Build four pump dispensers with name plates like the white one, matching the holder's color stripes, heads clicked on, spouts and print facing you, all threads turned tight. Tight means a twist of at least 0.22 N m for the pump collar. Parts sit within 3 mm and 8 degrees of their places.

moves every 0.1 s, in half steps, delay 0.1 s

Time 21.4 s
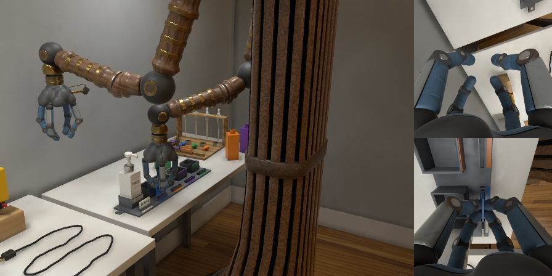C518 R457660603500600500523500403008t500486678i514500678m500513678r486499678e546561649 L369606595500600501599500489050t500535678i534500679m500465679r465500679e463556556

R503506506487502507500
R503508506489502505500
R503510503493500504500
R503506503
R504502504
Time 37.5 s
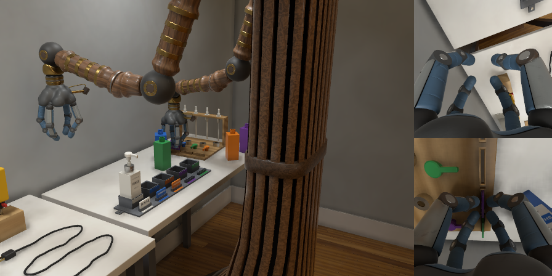C518 R461663737500600500405500470026t500477679i523500679m500523679r477500679e535557672 L369606595500600500599500489050t500535678i534500679m500465679r465500679e464556556

R503510500
hold
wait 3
Rt500505500i496500500m500495500r505500500
hold
Rt500505500i495500500m500495500r505500500
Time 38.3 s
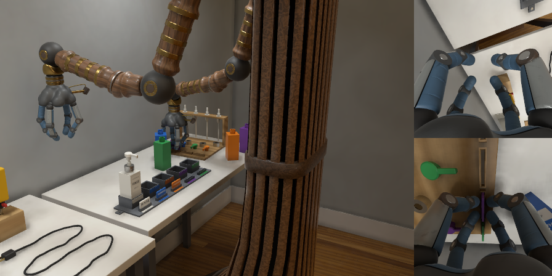C518 R461664737500600500405500470022t500480679i521500679m500521679r479500679e535557673 L369606595500600500599500489050t500535678i534500679m500465679r465500679e464556556

Rt500505500i495500500m500495500r505500500
Rt500505500i495500500m500495500r505500500
Rt500506500i495500500m500495500r506500500
Rt500500499i499500499m500499499r506500499
Rt500503498i496500498m500495498r504500498
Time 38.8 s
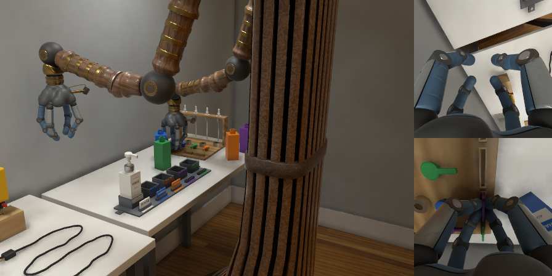C518 R461664737500600500405500470010t500486680i516500680m500516680r485500680e535557673 L369606595500600500599500489050t500535678i534500679m500465679r465500679e464556556

Rt500506496i491499495m499491495r507501495
Rt500508496i490499495m499489494r507501495
R501488499
R503472500r507501496
R511452500500494500500t500506497m498492496
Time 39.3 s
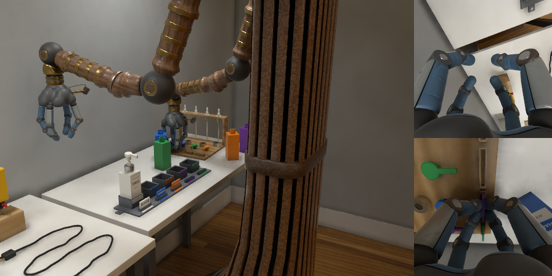C518 R461663737500600500405500470007t500487679i515501679m501514678r487499678e536557672 L369606596500600500599500489050t500535678i534500679m500465679r465500679e464556556

R526438498500484500500
R537438481500474500500
R544450447500466500500
R542468413500458500500
R537484391499450499500i492497496r507502496
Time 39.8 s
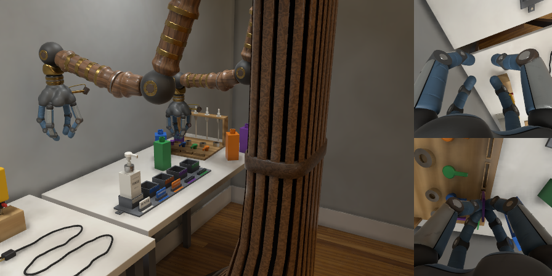C518 R469648729499600501414500449007t500487679i515501679m501514679r487499678e552561662 L369606596500600500599500489050t500535678i534500679m500465679r465500679e464556556

R532494379499442499500
R529498376499438499500
R527500375497436500500
R526502376497436500500
R527504378500438500500
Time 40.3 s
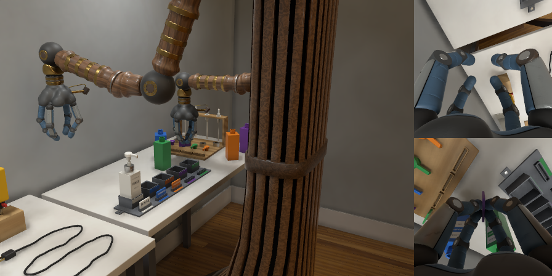C518 R477646696500600500455500411007t500487679i515501679m501514679r487499678e572561651 L369606595500600500599500489050t500535678i534500679m500465679r465500679e463556556

R527504378500440500500i492496495m497492496
R525508378497446500500
R522516380497452500500
R517530387497460500500
R510546397497466500500
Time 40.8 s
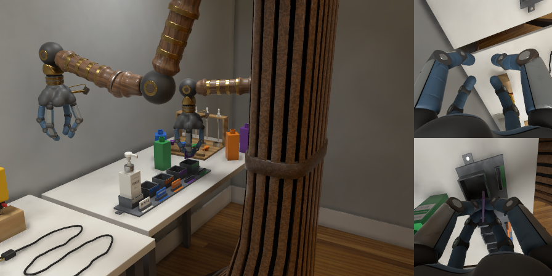C518 R483650662500600500506500400007t500487679i514501678m501514679r487499678e585559648 L369606595500600500599500489050t500535678i534500679m500465679r465500679e463556556

R502552418499476501500
R497546445499484501500
R497530470499490501500
R500512489
hold
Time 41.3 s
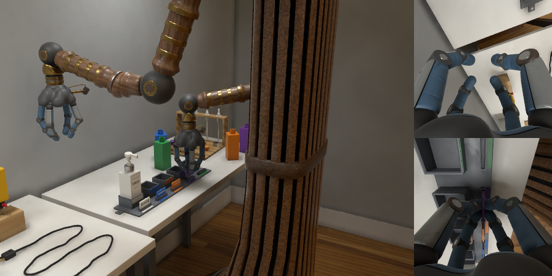C518 R483661645500600500524500403007t500487679i514501678m501514679r487499678e582560650 L369606595500600500599500489050t500535678i534500679m500465679r465500679e463556556

R503498500t501506497i492495496m496492496r507503496
hold
R503500503494500503500
R503504506487500507500
R503508506486500508500
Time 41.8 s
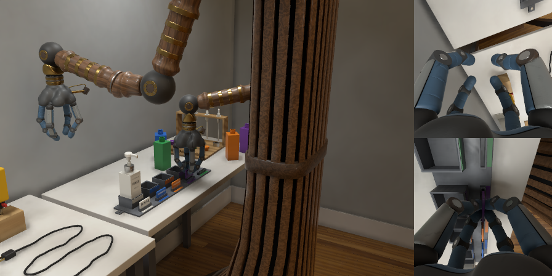C518 R483661645499600497524497403007t500487679i515500678m501514679r487499678e584559649 L369606595500600501599500489050t500535678i534500679m500465679r465500679e463556556

R503510506490500507500
R503508506
R504504504
R504502502501500499500
R501506499507500496500
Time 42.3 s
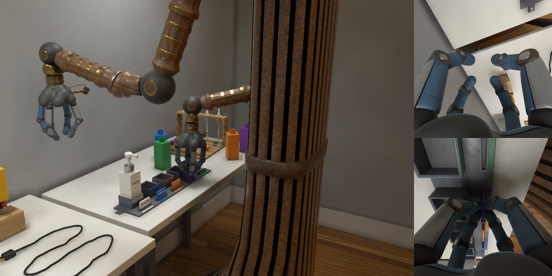C518 R483663647495599491524492403007t500487679i514500678m501514679r487499678e585559649 L369606595500600501599500489050t500535678i534500679m500465679r465500679e463556556

R499510496511500495500
R499510496511502495500
R500508497507502496500
R501502499503500497500
hold
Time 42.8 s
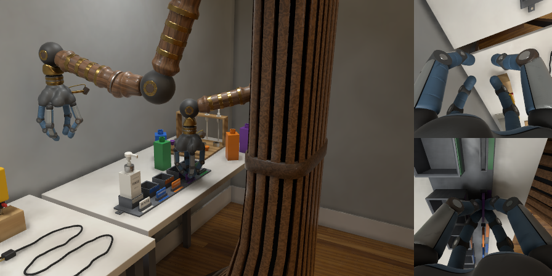C518 R483665646500600499524499403007t500487679i514500678m501514679r487500678e581560650 L369606595500600501599500489050t500535678i534500679m500465679r465500679e463556556

hold
Rt500503498i496497498m498496498r503502498
Rt500499500i499500500m500499500r499500500
Ri501500500m500501500
Rt500498500i502500500m499502500r498500500
Rt500498500i502499499m499502499r497500500
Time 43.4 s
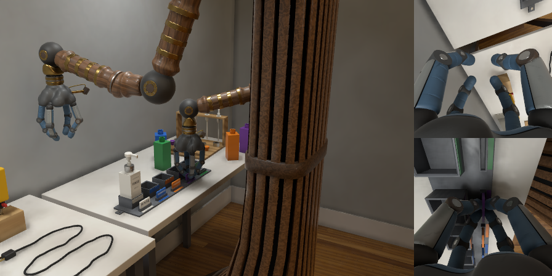C518 R483665646500600499524499403010t500486679i516501679m502515679r486499678e581560650 L369606595500600501599500489050t500535678i534500679m500465679r465500679e463556556

R500500500t500497500i503499500m499503500r496500500
Rt500493500i508499500m499508500r490500501
Ri509499500m498508500r487500502
Ri506499500r486500503
Ri501499501m499501500r485499504
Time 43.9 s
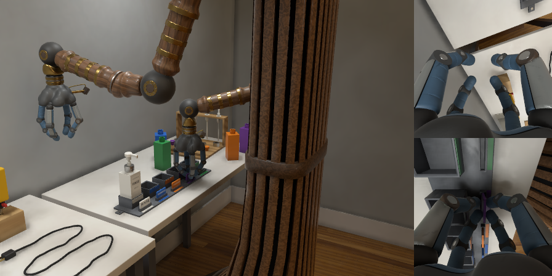C518 R483665646500600499524499403025t500478679i524500678m500523678r484502675e581560650 L369606595500600501599500489050t500535678i534500679m500465679r465500679e463556556

Ri498500501r485498505
R497498500r485497505
R496488501r485496506
R497468503r486495506
R500456514500506500500
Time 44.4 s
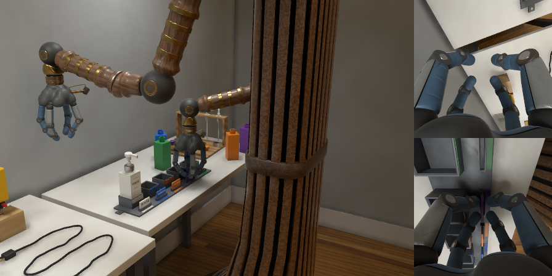C518 R483663646499600498524499403026t500478679i523500679m500523679r473502679e582560650 L369606595500600501599500489050t500535678i534500679m500465679r465500679e463556556

R500452535500514500500r496496502
R500454564501522499500r504499500
R497460593501528499500r509502498
R496468612500534500500r509502497
R494476619500540500500r506502498
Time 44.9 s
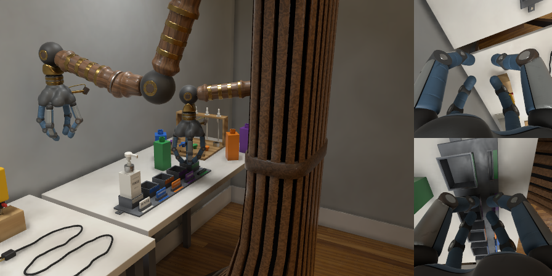C518 R482651663499600499505499400026t500478679i523500679m500523679r473499681e583560649 L369606595500600501599500489050t500535678i534500679m500465679r465500679e463556556

R492480620501544499500
R490484620501548499500
R485486618501552499500
R484490617501556499500
R478492617501558499500
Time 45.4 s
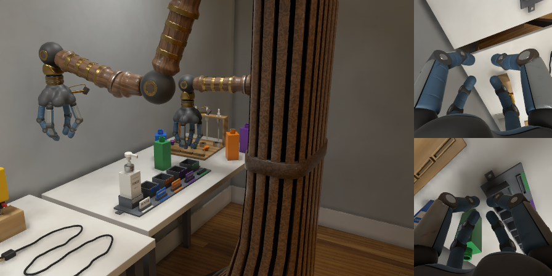C518 R478647696499600499460499409026t500478679i523500679m500523679r477500679e570561652 L369606595500600501599500489050t500535678i534500679m500465679r465500679e463556556

R477494618501556499500
R473494617503554500500
R469496615503552500500
R456506605503548500500
R438520592503542500500
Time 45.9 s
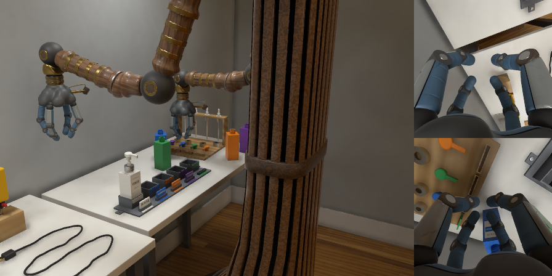C518 R470646729500600499419499442026t500478679i523500679m500523678r477500679e547560665 L369606595500600500599500489050t500535678i534500679m500465679r465500679e463556556

R423530573503536500500
R412536550503530500500
R420534529501522501500
R439526514501514501500
R463516502
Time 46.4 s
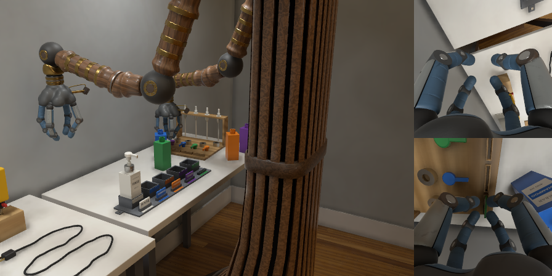C518 R449655745500600499405500468026t500478679i523500679m500523678r477500679e522551681 L369606596500600500599500489050t500535678i534500679m500465679r465500679e464556556

R486504497503502500500
hold
hold
hold
R500508500
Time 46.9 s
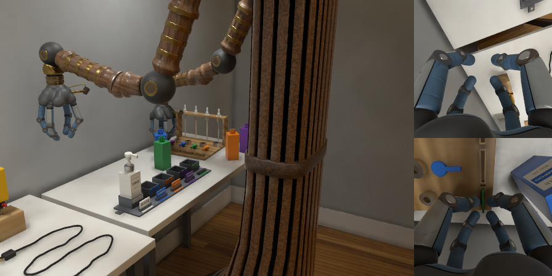C518 R446657745500600500404500470026t500478679i523500679m500523678r477500679e520551681 L369606595500600501599500489050t500535678i534500679m500465679r465500679e464556556

R501516499
R501522499
R503524500
R504522499
R503518497
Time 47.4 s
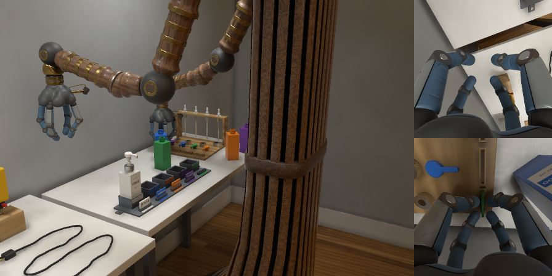C518 R445662745501600500405501470026t500478679i523500679m500523678r477500679e518549683 L369606595500600500599500489050t500535678i534500679m500465679r465500679e464556556

R501508499
hold
hold
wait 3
R503498497
hold
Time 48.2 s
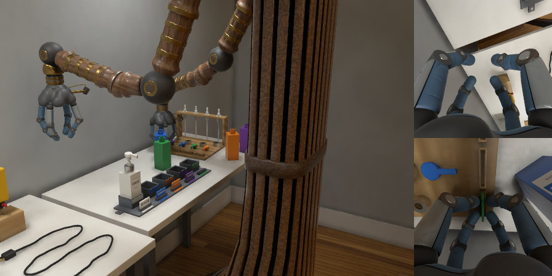C518 R445664745500600500405500470026t500478679i523500679m500523678r477500679e518549684 L369606595500600500599500489050t500535678i534500679m500465679r465500679e464556556

hold
hold
Rt500505500i494500500m500496501r506500500
hold
Rt500505500i494500500m500495500r506500500
Rt500505500i494500499m500493499r507500499
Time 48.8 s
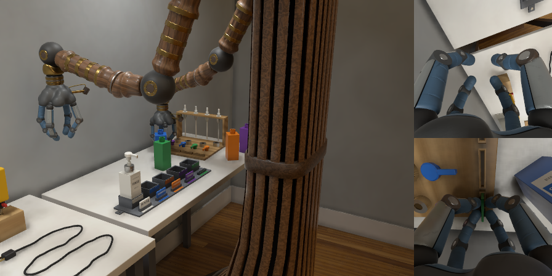C518 R445664745500600500405500470017t500482679i517500679m500519679r482500680e518549684 L369606595500600500599500489050t500535678i534500679m500465679r465500679e464556556

Rt500505500i494500499m500494499r506500499
Ri499500500m500494500
Rt500503498i495499497m500496497r505500497
Rt500505496i491499495m500492495r509500495
R501490499t500506496i489499494m499492494r509501494
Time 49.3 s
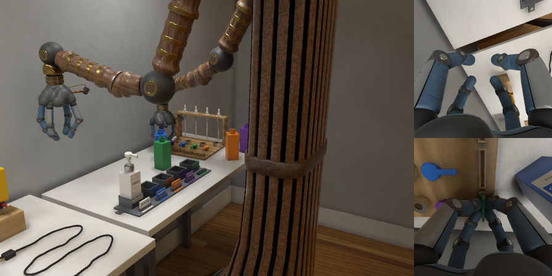C518 R445664745500600500405500470010t500486679i515501679m501515679r486499679e518549684 L369606595500600500599500489050t500535678i534500679m500465679r465500679e464556556

R503472500i491499495r508501496
R516456499500492500500m498493496r507502496
R536444494500482500500i492498495
R561442480499472501500
R580446463499464501500
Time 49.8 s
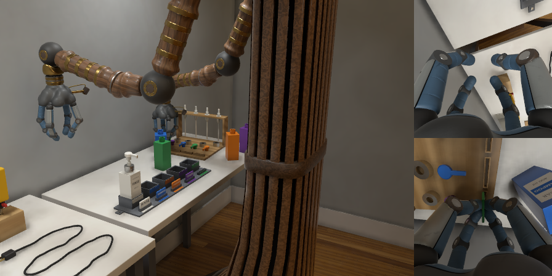C518 R452652743500600500409500458008t500486678i514501678m501514678r487499678e529555676 L369606595500600500599500489050t500535678i534500679m500465679r465500679e464556556

R588458442500456500500
R581474420499448499500
R573488406499442499500i492497496r507503496
R565496400499438499500
R560502394499436499500
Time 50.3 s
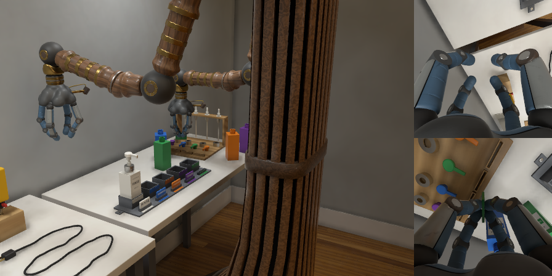C518 R473645721500600500441500420008t500486678i514501678m501514678r487499678e557562659 L369606595500600500599500489050t500535678i534500679m500465679r465500679e463556556

R557504391499436499500
R557506391499438499500
R557506391499442499500i492496496m497494497e587490470
R554510391500448500500
R551518394499454501500
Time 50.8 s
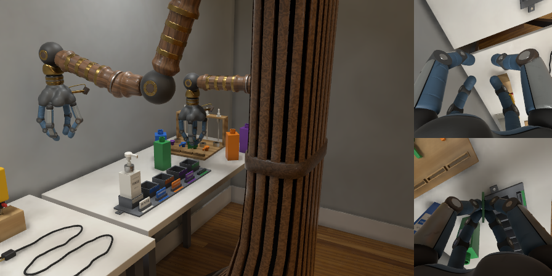C518 R488647691500600501494501400009t500486678i514501678m501514678r487499678e582560648 L369606595500600501599500489050t500535678i534500679m500465679r465500679e463556556

R545530399497460500500
R535546409497466500500
R522554427499476499500
R511548451500484500500
R506532472499490501500i492495496m496494497r507504497
